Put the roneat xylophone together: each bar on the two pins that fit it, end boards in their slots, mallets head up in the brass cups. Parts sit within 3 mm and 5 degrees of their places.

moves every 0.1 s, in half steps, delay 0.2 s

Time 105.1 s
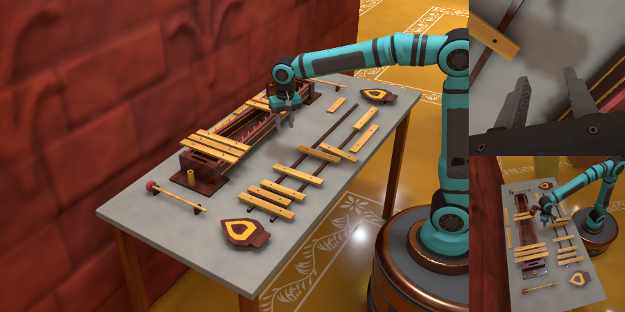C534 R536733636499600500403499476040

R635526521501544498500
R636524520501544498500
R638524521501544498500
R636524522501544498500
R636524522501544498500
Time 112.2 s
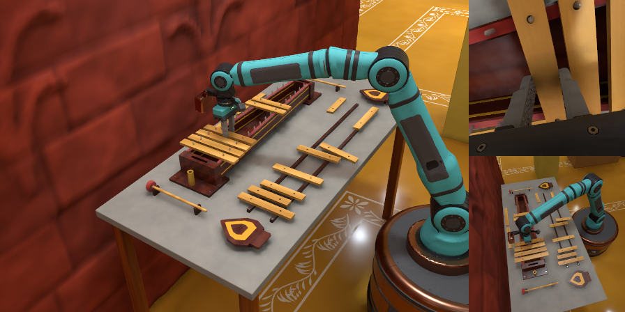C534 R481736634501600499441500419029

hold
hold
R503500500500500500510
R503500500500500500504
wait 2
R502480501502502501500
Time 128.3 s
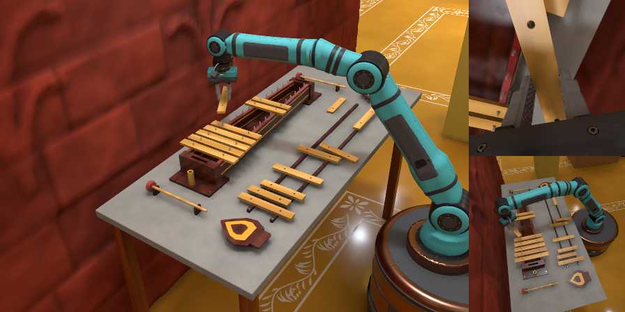C534 R477720673500600500400500505029

R528510461500454500500
R528510461500454500500
R528512461500452500500
R528512464500452500500
R528512461500454500500
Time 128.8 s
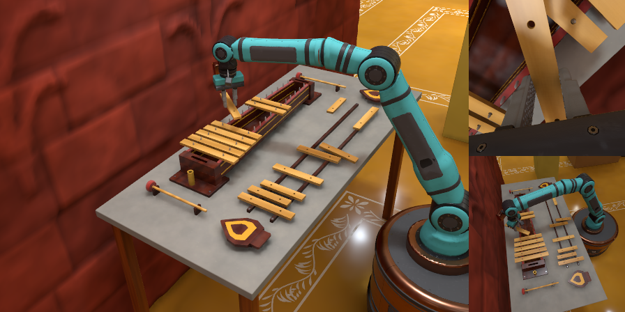C534 R483723665500600500405500469029

R528512461500454500500
R528512461499454502500
R528514461500452500500
R527516463500454500500
R524518466500460500500
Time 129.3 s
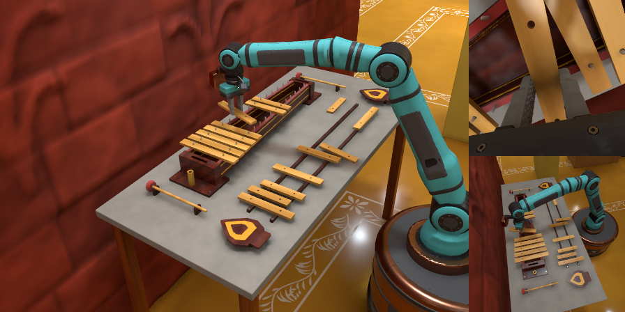C534 R489727657500600500422500437029

R521518473500468500500
R513510482499480502500
R508504491500490500500
hold
hold
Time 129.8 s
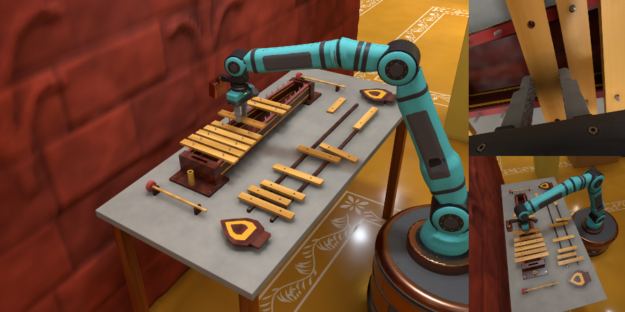C534 R493730651500600500441500419029

hold
R500504497
R500514497499500502500
R500522497
R501526498
R501524498
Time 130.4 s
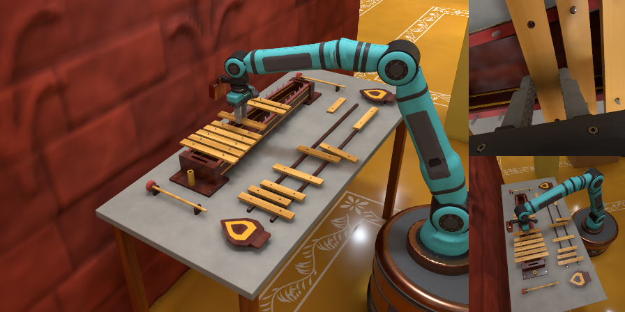C534 R493732651500600500441500419029

R501524498
R501514498
hold
hold
R501486498
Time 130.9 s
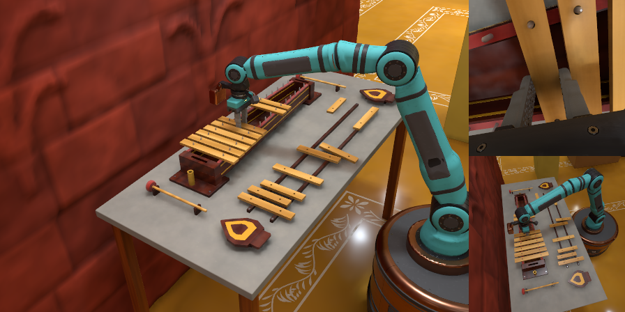C534 R493738651500600499441499419029

R501472498
R501460498
R503458497
R503470497
hold
R501494498
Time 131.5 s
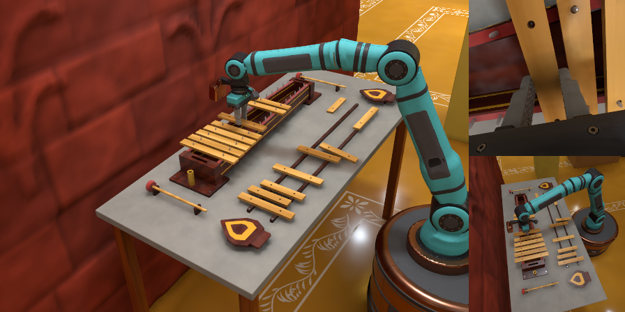C534 R493732651500600499441499419029

hold
hold
R501504498
R500514500
R500522500
R501524498
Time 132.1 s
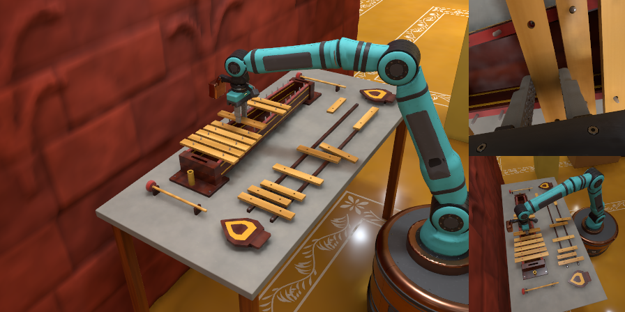C534 R493731651500600499441499419029

R503524497
R501522498
R501514498
hold
hold
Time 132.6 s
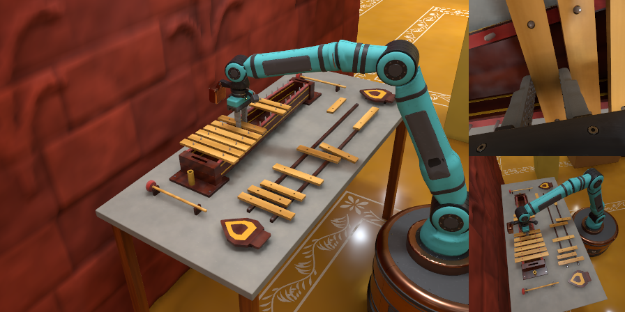C534 R493737651500600499441499419029

R501498498500498500510
R501498498500498500504
hold
hold
R503492497
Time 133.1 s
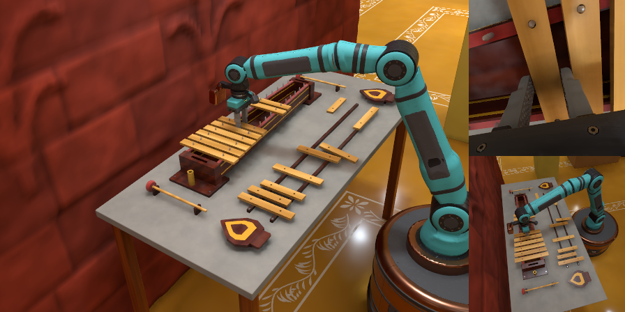C534 R493738652500600499442499419033

R504470495
R505446485
R511432457
R517438422500500500503
R523460393
R526478380
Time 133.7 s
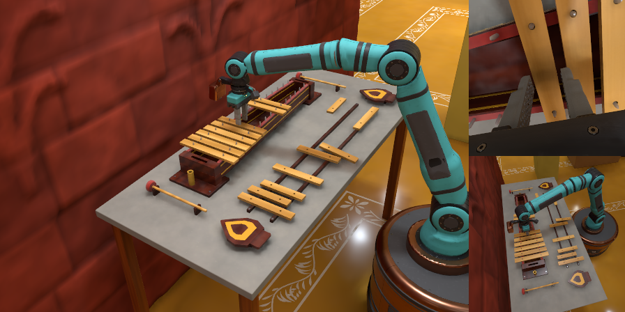C534 R493731649500600499442499419033

R526494375
R527502373
R527510373
R527514373500500500504
R526516375
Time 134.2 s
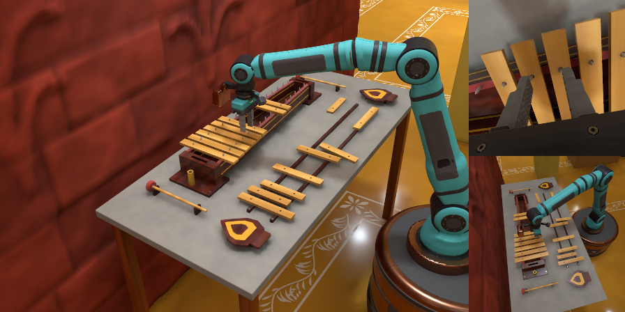C534 R498726624500600500442500419036

R526518375
R526520377
R528522376
R526524377
R526524377
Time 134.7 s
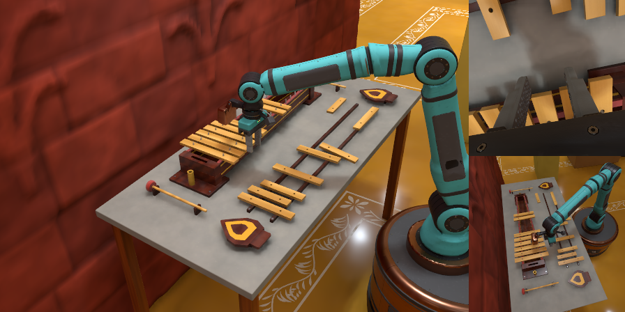C534 R504731597500600500442500419040

R526526377
R526528377
R526532377
R525536385
R521540402
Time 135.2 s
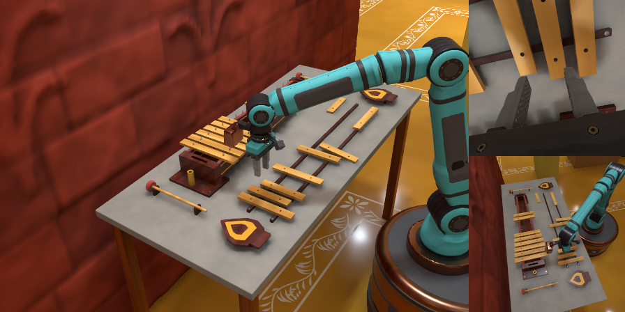C534 R509737570500600500442500419040

R517540428500502500500
R511528459
R504512483
hold
R502498501
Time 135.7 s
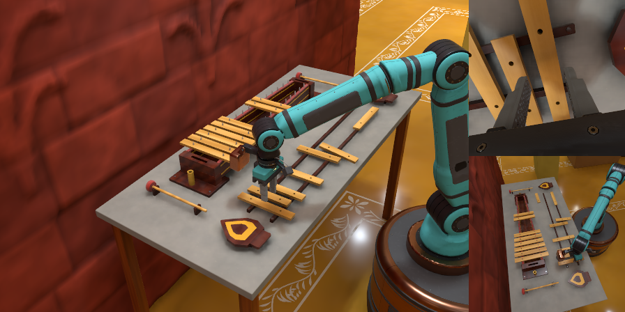C534 R514745550500600501441501419040

hold
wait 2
R502498504
R503498505
hold
hold
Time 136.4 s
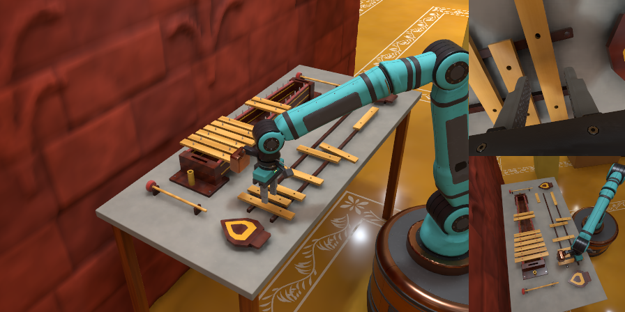C534 R514746549500600500441500419040

hold
R491520508
R483542514
R481558516
R489554509
R499532504499498502500
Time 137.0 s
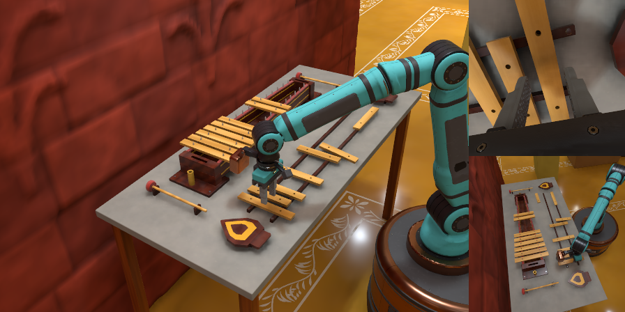C534 R512749551500600500441500419040

hold
hold
R502498501
R500498500500500500460
hold
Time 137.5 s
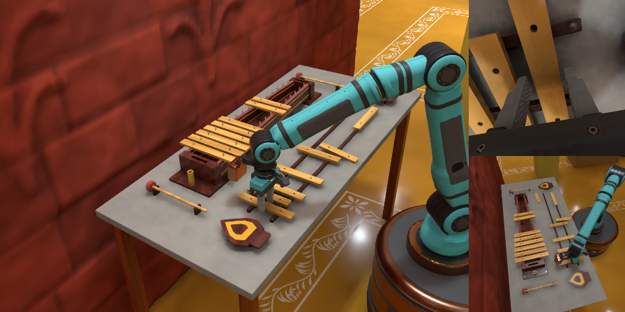C534 R511756552500600500442500419040

R502498501
hold
R503492503
R502464504
R501432511
R498402533
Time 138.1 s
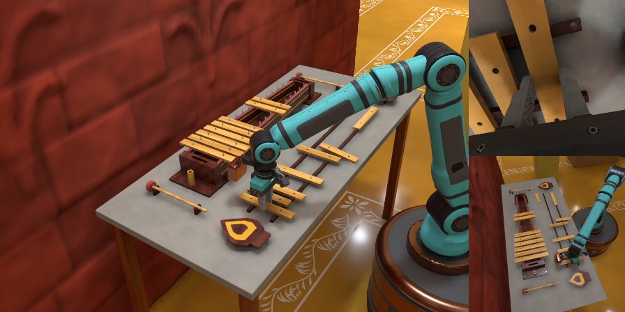C534 R511756552500600500442500419029

R494392559
R491402587
R491420606
R489440620
R490454628
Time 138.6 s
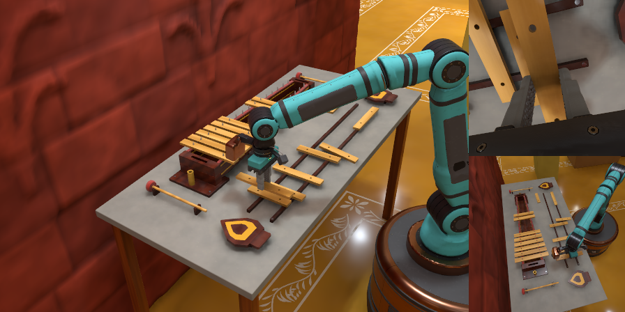C534 R510738560500600500442499419029

R489466633
R489476636
R488482637
R488488637
R486492636
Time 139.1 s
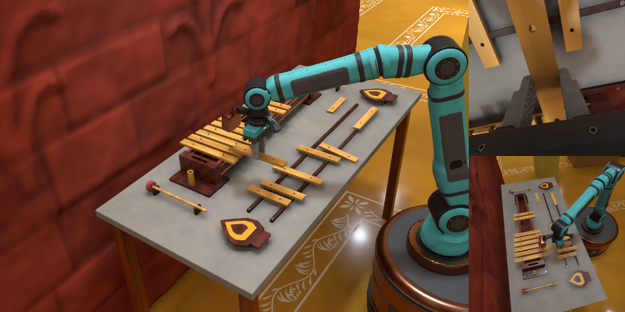C534 R507728588500600499442499419029

R487496634
R487494634
R489496636
R486496636
R486500636
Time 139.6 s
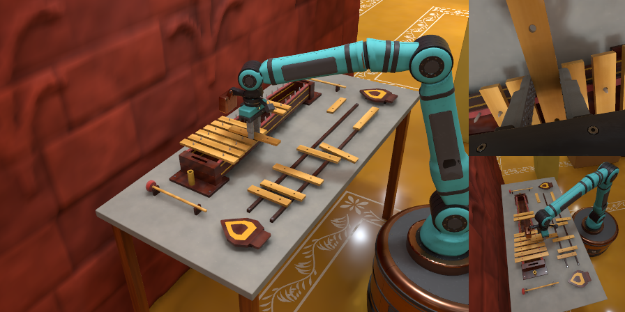C534 R504727618500600499442499419029

R487502634
R487506631
R490514613
R492522588
R497516553
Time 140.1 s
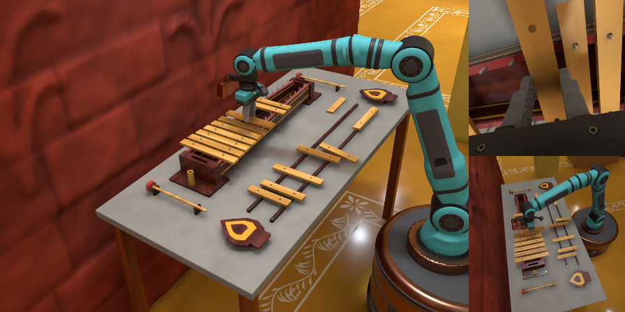C534 R501727648500600499442499419029

hold
hold
hold
hold
R501498498
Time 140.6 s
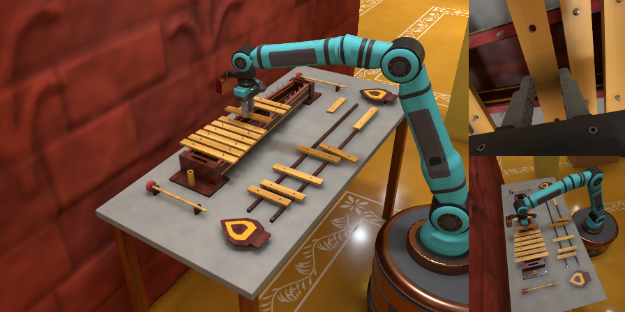C534 R499730660500600500442500419029

hold
R501498496
hold
hold
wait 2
R501504496
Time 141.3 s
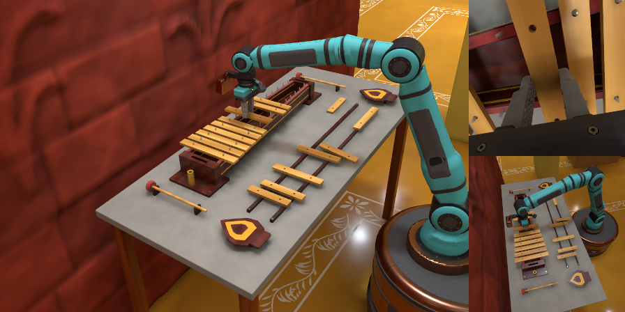C534 R499731660500600500442500419029

R501514496
R501522496
R500524497
R503524497
R501522498
R501514498
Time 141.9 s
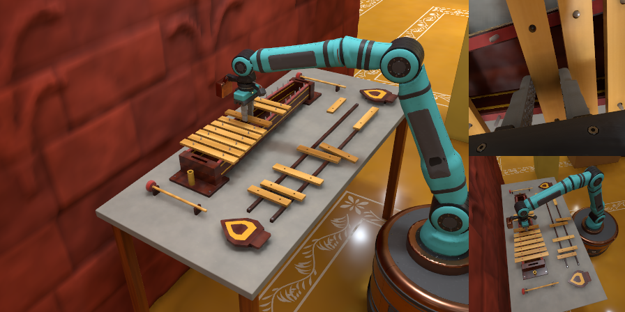C534 R499735659500600500442500419029

hold
hold
R503498497500502500510
R503498497500502500505
R503494497
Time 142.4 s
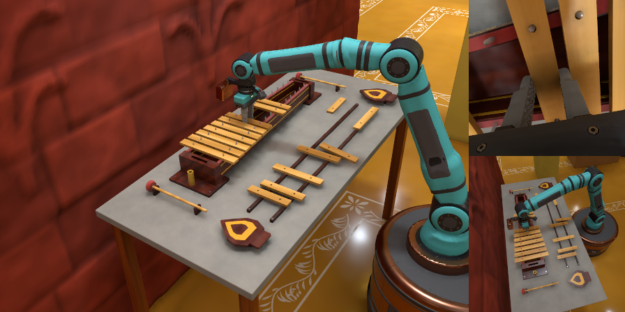C534 R499737659500600500442500419031

R508468499500502500500
R520440504500506500500
R553428509502518501500
R588440515502532501500
R616466521500542500500
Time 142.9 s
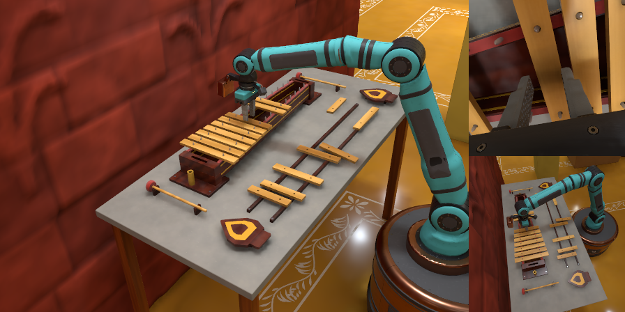C534 R501732660500600500440500420034

R628484523500546500503
R629502524500548500500
R632510524500548500500
R632514524500548500500
R632518524501548498503
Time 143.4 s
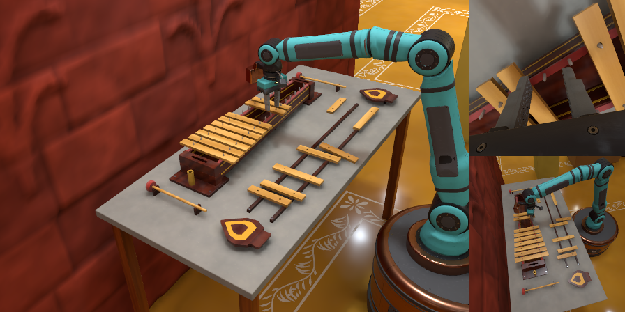C534 R526727665499600500417499444037

R632522524501546498500
R631524526500546497500
R631524526500548497500
R629524524501548498500
R631524523501548498500
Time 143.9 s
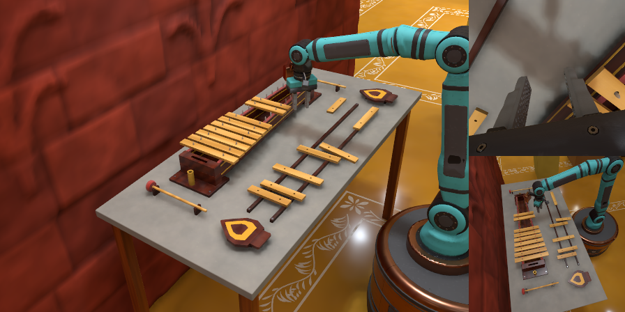C534 R555732671499600499403499477040

R632524524501548498500
R632526524501548498500
R632526524501548498500
R632526524501546498500
R631524526501546498500
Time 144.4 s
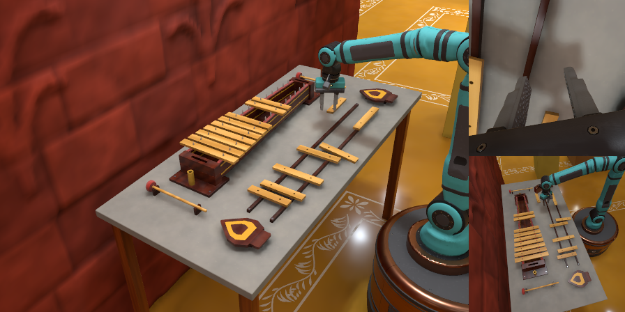C534 R583738677499600500401499514040

R632524527501546498500
R628524526500548497500
R615522523500542497500
R593518517500534497500
R559510511501520498500
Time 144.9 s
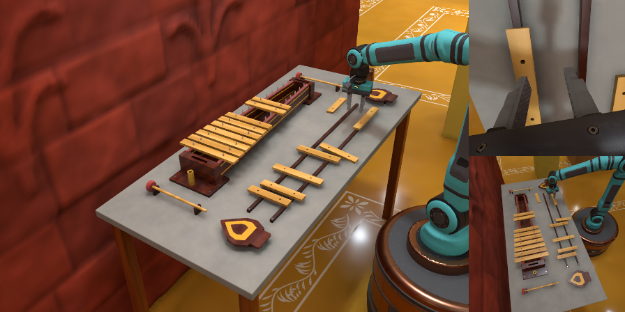C534 R612744682499600500413499549040

R529504504
hold
hold
hold
R508520509
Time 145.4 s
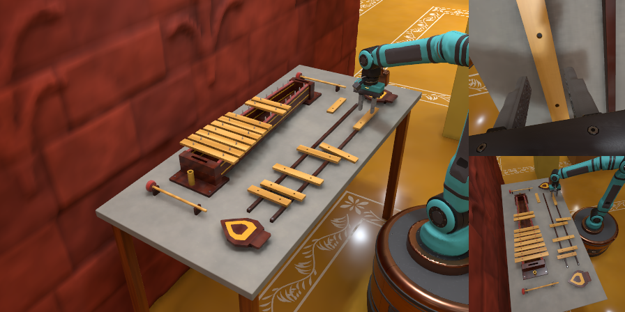C534 R621746684500600500419500559040

R513542516
R514558517
R509552511
R506534502
hold
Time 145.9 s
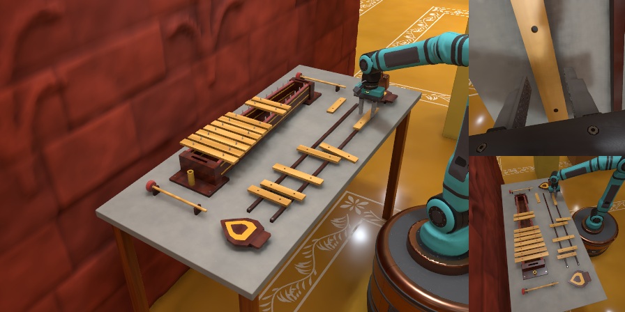C534 R623753687500600500419500559040

hold
hold
R500498497500500500460
hold
hold
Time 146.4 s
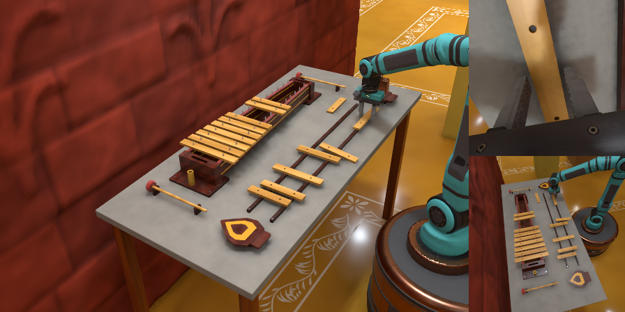C534 R623757687500600500419500559040

hold
R500480500
R497450497500498500500
R483416496500494500500
R462396491500484500500
R435398489500474500500
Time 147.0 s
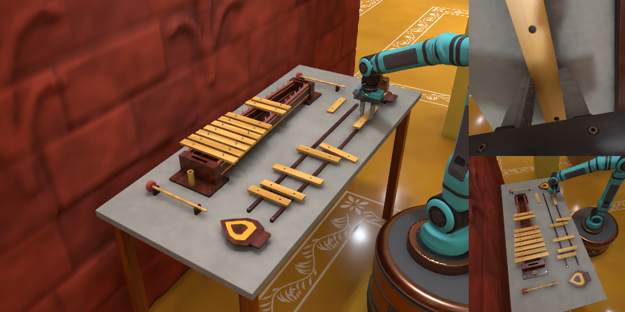C534 R623754687500600500419500559029

R412412485500466500500
R395432481500460500500
R386450479499456502500
R382466478499454502500
R381476479499454502500
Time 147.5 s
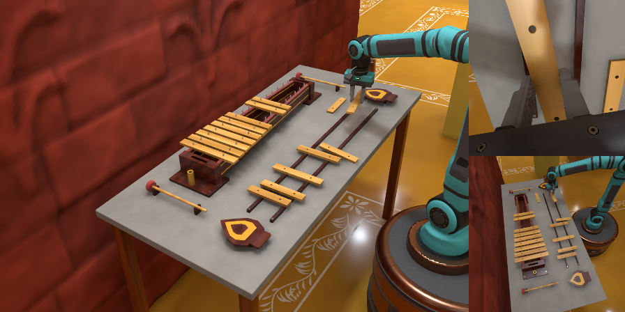C534 R609734685501600501409500542029

R381484479500454503500
R381492479500454503500
R381496479499454502500
R381498479499456502500
R381498479499456502500
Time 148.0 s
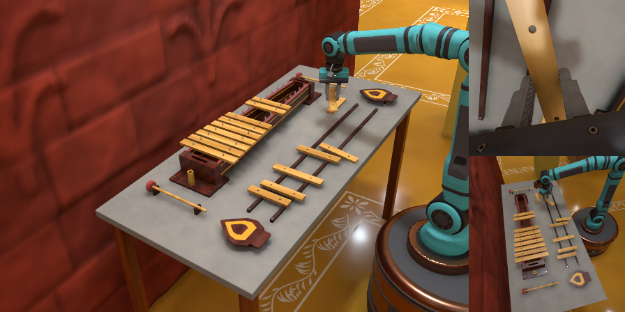C534 R582729680501600500400500508029

R381498479500454503500
R381498479500454503500
R382498480499454502500
R382498480499454502500
R381500479499454502500
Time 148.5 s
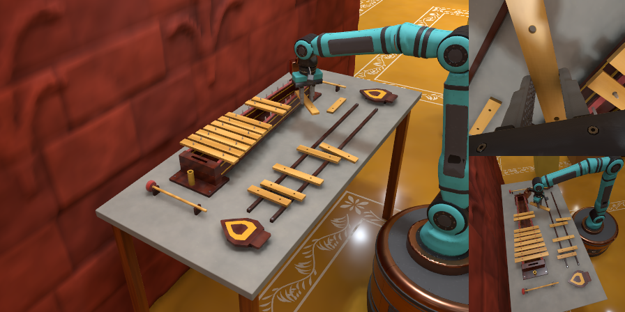C534 R556729676500600500404500473029

R381500479500454503500
R381500479502454501500
R382500480502454501500
R381502482500456500500
R391504483499460502500
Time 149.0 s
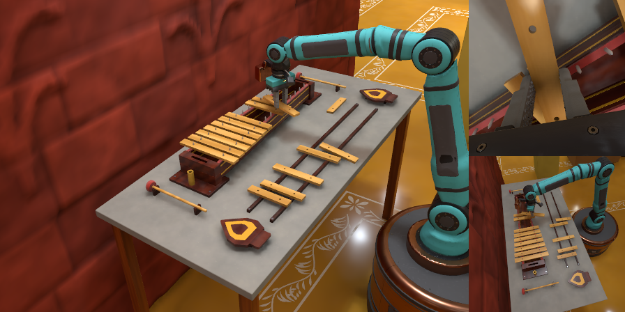C534 R530729672500600500419500441029

R405508484499464502500
R435508486499474502500
R467504493
hold
R501496498
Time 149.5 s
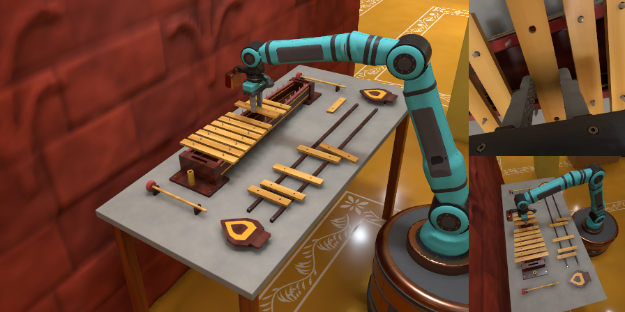C534 R507730668500600500440500420029

hold
hold
R500506500
R500516500499500502500
R500524500
R501526498
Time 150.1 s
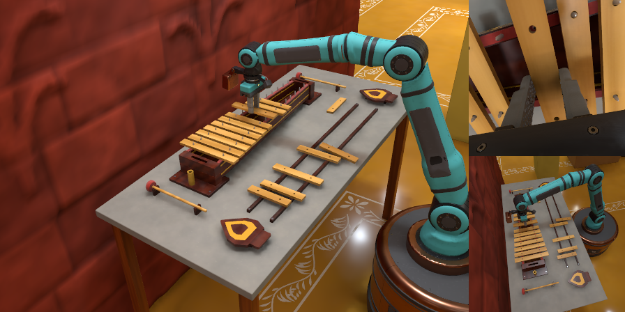C534 R505731668500600500441500419029

R501524498
R501522498
R501514498
hold
hold
